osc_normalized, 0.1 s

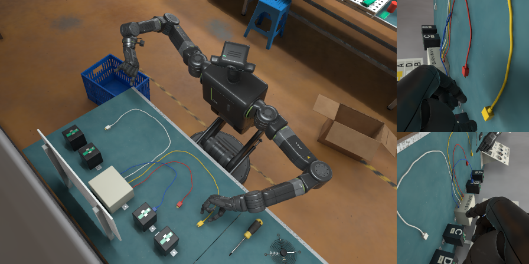R 400 -402 194, 71 0 -71, 1 100 0, 72, tips 15 -12 123, 15 106 124, 6 43 74, -10 40 67, -22 39 60. L 546 330 55, 71 -3 -71, 4 100 0, 16, tips 15 -25 125, 15 -69 126, 7 -43 74, -10 -40 66, -21 -40 59. Base. Camera 943 493 1221, -47 -34 -82, -70 70 11

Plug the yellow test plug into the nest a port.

[0.002, 0.000, -0.001, 0.000, 0.000, 0.000, -0.49, 0.000, 0.000, 0.000, 0.000, 0.000, 0.000, 0.000, 0.000, 0.000, 0.000, 0.000, 0.000, 0.000, 0.000, 0.000, 0.026, -0.002, -0.045, -0.007, 0.000, -0.023, 0.67, 0.000, 0.000, 0.000, 0.000, 0.000, 0.000, 0.000, 0.000, 0.000, 0.000, 0.000, 0.000, 0.000, 0.000, 0.000, 0.000, 0.000, 0.000]
